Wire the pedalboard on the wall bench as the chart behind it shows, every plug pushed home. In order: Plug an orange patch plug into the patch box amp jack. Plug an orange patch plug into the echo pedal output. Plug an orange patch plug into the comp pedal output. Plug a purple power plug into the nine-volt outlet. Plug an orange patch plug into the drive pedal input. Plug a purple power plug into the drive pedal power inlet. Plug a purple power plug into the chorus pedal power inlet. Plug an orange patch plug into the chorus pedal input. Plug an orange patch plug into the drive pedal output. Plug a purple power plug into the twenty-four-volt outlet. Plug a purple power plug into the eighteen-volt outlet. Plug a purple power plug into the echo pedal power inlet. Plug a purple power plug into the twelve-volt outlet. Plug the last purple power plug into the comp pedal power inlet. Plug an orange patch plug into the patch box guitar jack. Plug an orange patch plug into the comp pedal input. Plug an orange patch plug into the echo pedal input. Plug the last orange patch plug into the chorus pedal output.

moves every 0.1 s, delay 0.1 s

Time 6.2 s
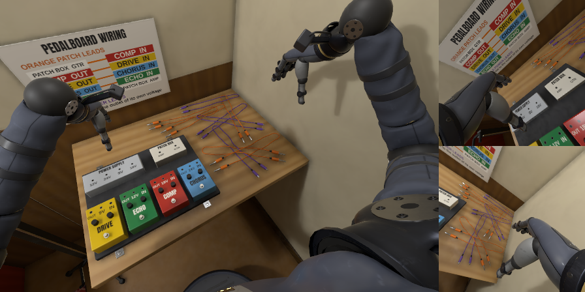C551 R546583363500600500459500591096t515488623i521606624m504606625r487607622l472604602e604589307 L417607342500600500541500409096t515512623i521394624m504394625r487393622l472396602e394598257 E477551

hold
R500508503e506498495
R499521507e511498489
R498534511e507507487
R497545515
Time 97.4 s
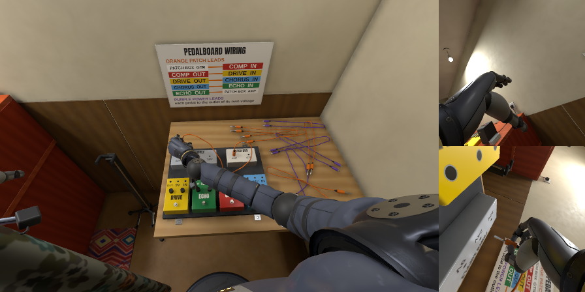C551 R461662379510535593401497512002t519534606i518556608m507546562r490543555l478542550e547630293 L387583306465550579520587454096t515512623i521394624m504394625r487393622l472396602e397618186 E477551

R519499464t500511495i502488493m500499501
R521499461t500510495i502489493
R520499461t501512494i501487492
R519500461t503514492i498486490
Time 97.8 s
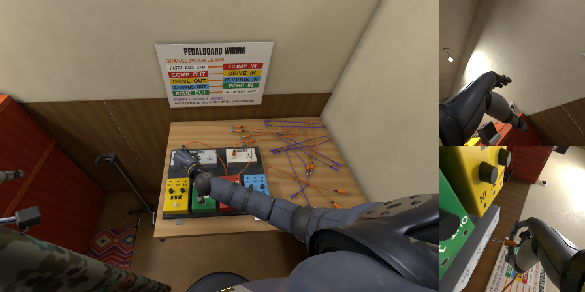C551 R468662364510535593401497512002t517534607i524556608m507545562r490543555l478542550e559633284 L387583306465550579520587454096t515512623i521394624m504394625r487393622l472396602e397618186 E477551

R516502462t503516491i501484489
R511504469t503518489i504483488
R505505477t503520488i505481487
R501504488t503518490i504483488
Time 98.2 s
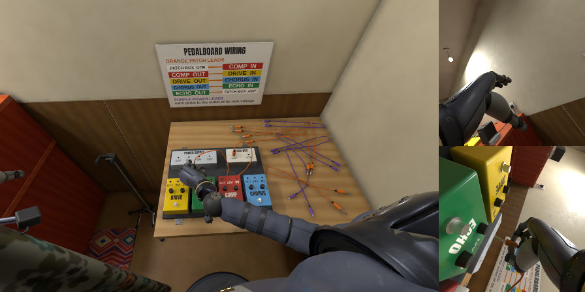C551 R475663347510535593401497512001t518534606i519556608m507545563r490543555l478542550e569635272 L387583306465550579520587454096t515512623i521394624m504394625r487393622l472396602e397618186 E477551

Rt502513493i503486492m500501499
Rt501509496i502490495
Ri502491495
hold
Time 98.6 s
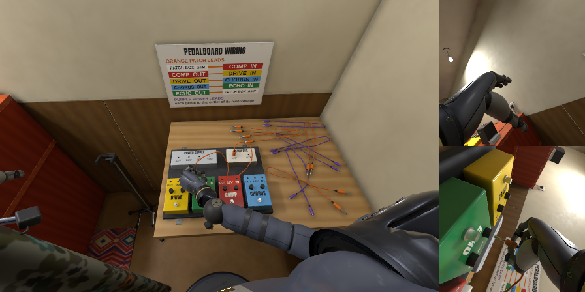C551 R476664345510535593401497512002t518534606i519556608m507546562r490543555l478542550e569635271 L387583306465550579520587454096t515512623i521394624m504394625r487393622l472396602e397618186 E477551

Ri502490494
hold
hold
hold
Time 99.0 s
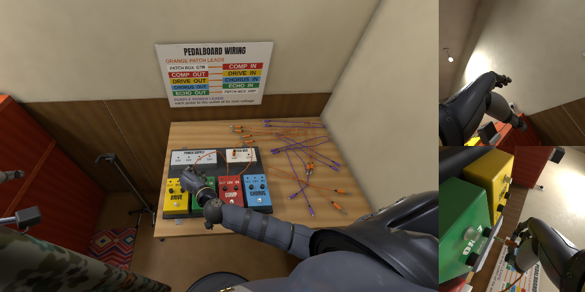C551 R476664345510535593401497512002t518534606i520556608m507546562r490543555l478542550e569635271 L387583306465550579520587454096t515512623i521394624m504394625r487393622l472396602e397618186 E477551

hold
R500502501
R500504501
R499506502
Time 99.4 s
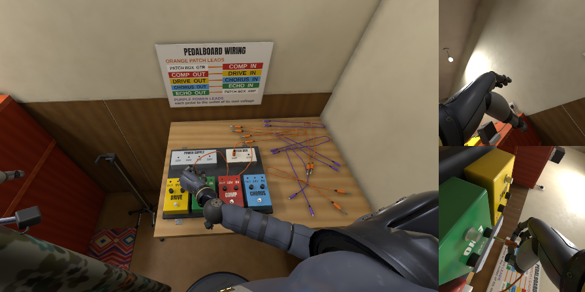C551 R475664346510535593401497512002t518534606i520556608m507546562r490543555l478542550e568635271 L387583306465550579520587454096t515512623i521394624m504394625r487393622l472396602e397618186 E477551

R499507502e498500503
hold
hold
hold
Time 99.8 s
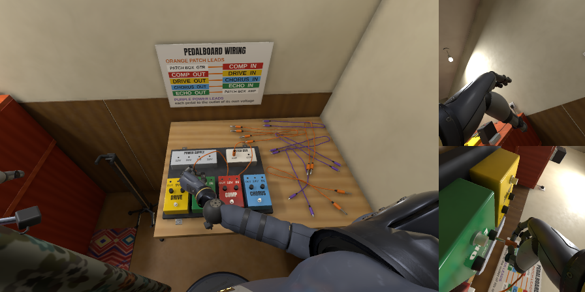C551 R475666346510535593401497512002t518534606i520556608m507546562r490543555l478542550e568635271 L387583306465550579520587454096t515512623i521394624m504394625r487393622l472396602e397618186 E477551

hold
R500500499
hold
R499502499
R500503500
R500504500
R501504500
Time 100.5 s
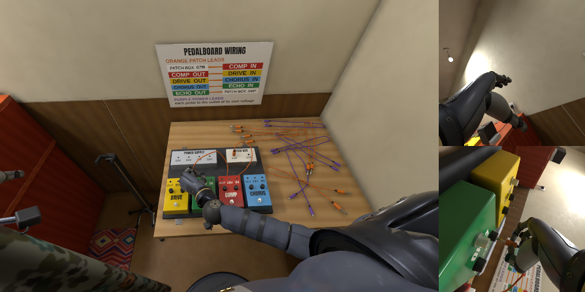C551 R475667346510535593401497512002t517534606i520556608m507546562r490543555l478542550e567635271 L387583306465550579520587454096t515512623i521394624m504394625r487393622l472396602e397618186 E477551

R501504500t503511494i501488493m500499501
R501504500t504513493i502487492
Rt504515492i502485490
Rt504517490i502483488
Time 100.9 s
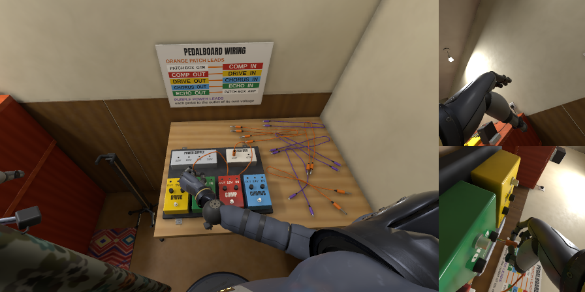C551 R475667346510535593401497512002t517534606i521556608m507545562r490543555l478542550e567635271 L387583306465550579520587455096t515512623i521394624m504394625r487393622l472396602e397618187 E477551

Rt504519489i504482488
R500503500t505520488i505481487
R500499500
R500496500
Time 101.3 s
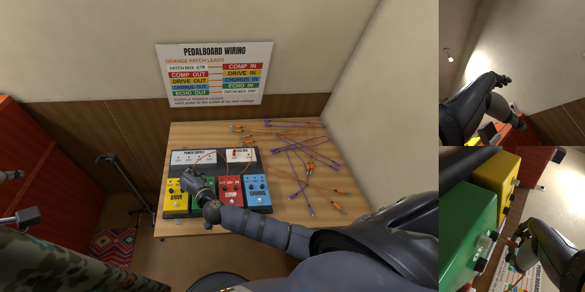C551 R475667346510535593401497512001t517534606i519556608m507545563r490543555l478542550e567635271 L387583306465550579520587454096t515512623i521394624m504394625r487393622l472396602e397618187 E477551

R500496501
R500497502t502516491i503485490
R500499503t501511494i502489493m500501499
R500501503t501509496i502491495
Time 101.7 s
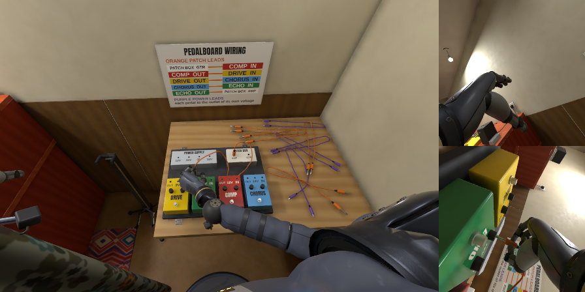C551 R475666346510535593401497512001t519534606i519556608m507545563r490543555l478542550e568635271 L387583306465550579520587454096t515512623i521394624m504394625r487393622l472396602e397618186 E477551

hold
Ri498490494
hold
hold
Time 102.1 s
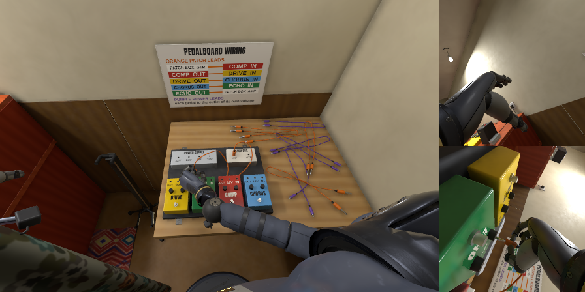C551 R475666347510535593401497512002t519534606i520557608m507546562r490543555l478542550e567635272 L387583306465550579520587454096t515512623i521394624m504394625r487393622l472396602e397618186 E477551

hold
hold
hold
R500500499
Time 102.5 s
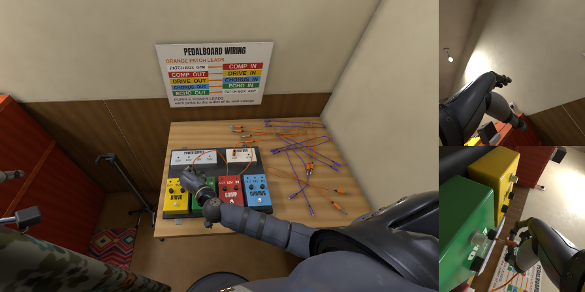C551 R475666347510535593401497512002t518534607i523556608m507546562r490543555l478542550e567635272 L387583306465550579520587454096t515512623i521394624m504394625r487393622l472396602e397618186 E477551

R499500499
R499501499
R500502500t503510495m500499501
R500504500
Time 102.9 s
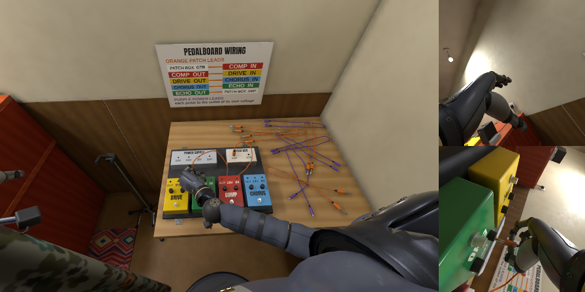C551 R475666347510535593401497512002t518534607i523556608m507546562r490543555l478542550e567635272 L387583306465550579520587454096t515512623i521394624m504394625r487393622l472396602e397618186 E477551

R500504500
hold
hold
hold
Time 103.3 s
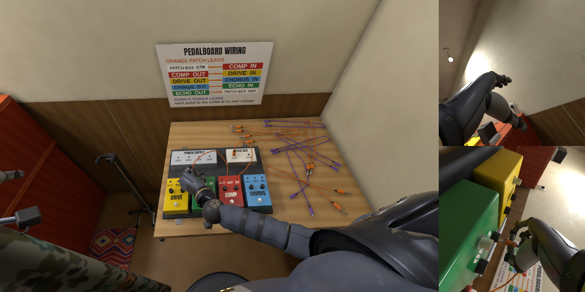C551 R475668347510535593401497512002t519534607i523556608m507545563r490543555l478542550e567635271 L387583306465550579520587454096t515512623i521394624m504394625r487393622l472396602e397618186 E477551

R501501497
R503502495
R503504496
R503505499t502511494i498488492
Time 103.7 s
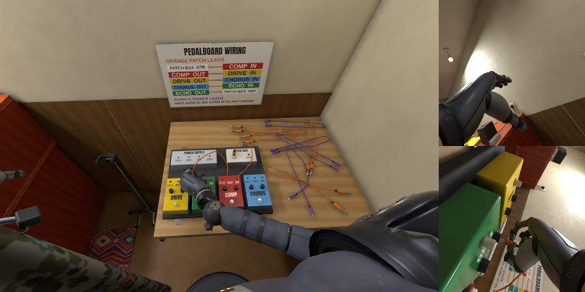C551 R475668345510535593401497512002t520534607i523556609m507545563r490543555l478542550e567636270 L387583306465550579520587454096t515512623i521394624m504394625r487393622l472396602e397618186 E477551

R503507500t502513493i498486490
R503508500t503515492i500485490
R502509500t504517491i502484490
R502510500t504518490i503483489
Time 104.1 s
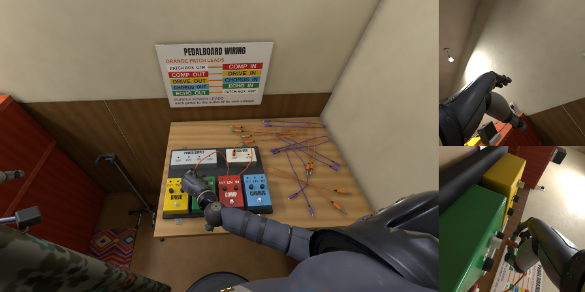C551 R476670346510535593401497512002t519534606i519556608m507545563r490543555l478542550e568636270 L387583306465550579520587455096t515512623i521394624m504394625r487393622l472396602e397618187 E477551

R501511501t505520488i504482488
R501512501
R501509502
R502511501
